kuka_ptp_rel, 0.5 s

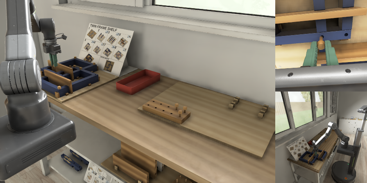R joints -55 52 72 0 56 55, 447 435 114, 0 0 -100, 0 -100 0, 15. Torso joints 475. Base. Camera -284 -813 609, 69 58 -44, 64 -77 0

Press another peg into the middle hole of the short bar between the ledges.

PTP_REL {A1 0.14, A2 -0.14, A3 0.30, A4 -0.01, A5 -0.15, A6 -0.14}
GRIP(0.4)
